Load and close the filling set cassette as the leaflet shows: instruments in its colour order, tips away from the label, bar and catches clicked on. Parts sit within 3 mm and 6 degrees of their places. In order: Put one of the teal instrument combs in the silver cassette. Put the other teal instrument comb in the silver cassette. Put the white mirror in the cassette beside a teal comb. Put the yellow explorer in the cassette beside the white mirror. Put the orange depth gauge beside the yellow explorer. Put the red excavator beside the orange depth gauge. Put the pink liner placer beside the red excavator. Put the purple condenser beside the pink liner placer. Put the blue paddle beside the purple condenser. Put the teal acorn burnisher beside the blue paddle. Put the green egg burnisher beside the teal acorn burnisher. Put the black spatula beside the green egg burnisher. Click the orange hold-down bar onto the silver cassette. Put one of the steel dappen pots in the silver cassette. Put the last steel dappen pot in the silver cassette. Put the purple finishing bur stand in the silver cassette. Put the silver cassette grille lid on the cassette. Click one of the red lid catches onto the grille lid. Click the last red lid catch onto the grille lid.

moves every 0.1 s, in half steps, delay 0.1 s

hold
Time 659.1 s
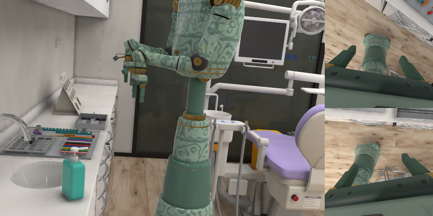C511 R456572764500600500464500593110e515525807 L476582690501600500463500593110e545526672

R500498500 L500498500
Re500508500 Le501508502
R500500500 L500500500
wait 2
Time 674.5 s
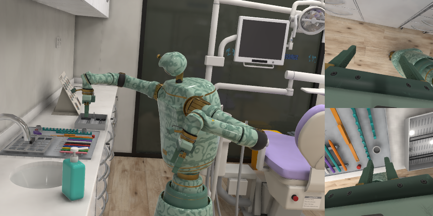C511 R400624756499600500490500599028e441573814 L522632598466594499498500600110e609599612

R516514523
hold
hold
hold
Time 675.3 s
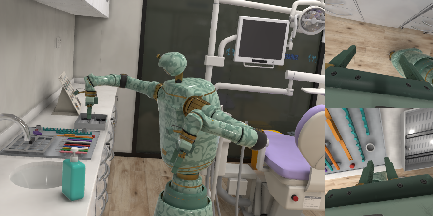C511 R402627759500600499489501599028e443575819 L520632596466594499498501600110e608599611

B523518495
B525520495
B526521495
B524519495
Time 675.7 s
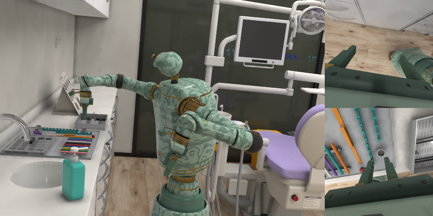C511 R396627750500600499491501600028e439575811 L512632586466594499500500600110e601599600

B521517496
B517513497
B511508498
hold
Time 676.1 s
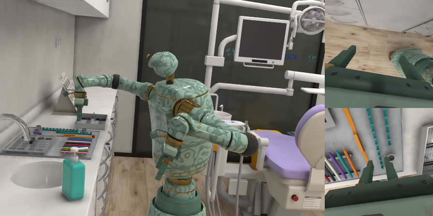C511 R391627743500600500492500600028e434575802 L505633577466594500501500600110e594599590

hold
hold
hold
hold
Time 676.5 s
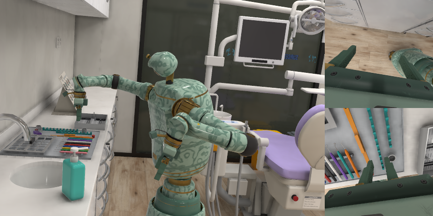C511 R391626743500600499492501600028e433575801 L505632577466594500501500600110e592599589

hold
hold
R491528501
R482556501
R483572503
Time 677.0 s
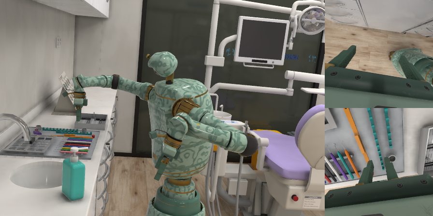C511 R390628743500600500492500600028e433576801 L505632577466594500501500600110e592599589

R489568502500500500500
R496556500
R500538500
R500522500
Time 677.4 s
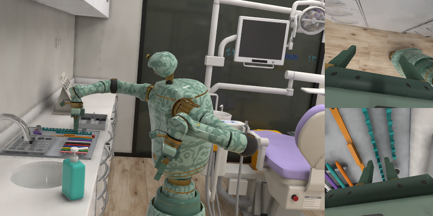C511 R387642743501600500492500600028e432582799 L505632577466594500501500600110e593599589

R500508500
hold
hold
R501500502500500500472
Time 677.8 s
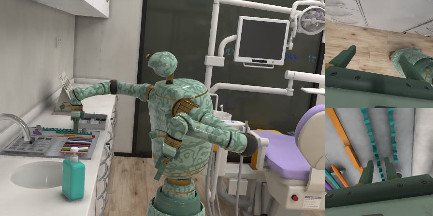C511 R387645743500600500492500600028e432584799 L505632577466594500501500600110e593599589

hold
hold
hold
R502492499
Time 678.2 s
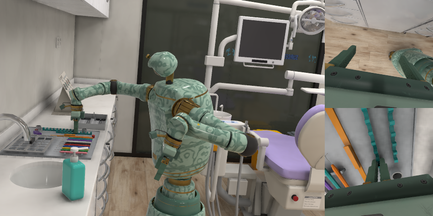C511 R387645743500600500492500600007e432584800 L505632577466594500501500600110e593599589

R500462500
R500430504500502500500
R502424515500510500500
R503440528500518500500
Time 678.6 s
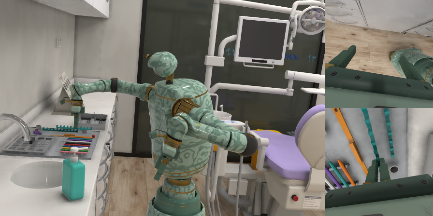C511 R387636744500600500493500600007e432581800 L505632577466594500501500600110e592599589

R503464536500528500500
R504482537502534499500
R504492542502538499500
R505496546500538500500
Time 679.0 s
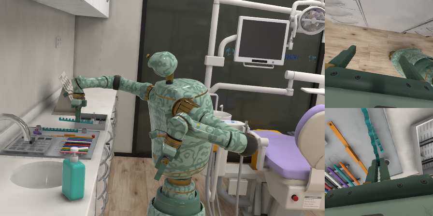C511 R388629751500600500514500599007e436577804 L505632577466594500501500600110e593599589

R506498548500538500500
R506500548500536500500
R505500546502538499500
R505500546502538499500
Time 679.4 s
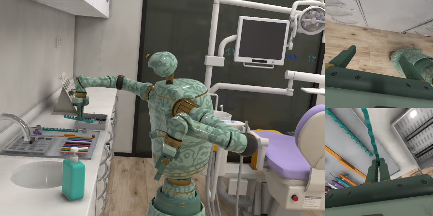C511 R389629761500600500541500591007e441577810 L505632577466594500501500600110e593599589

R505498546500538500500
R506498548501536502500
R506498548501538502500
R506500548500538500500
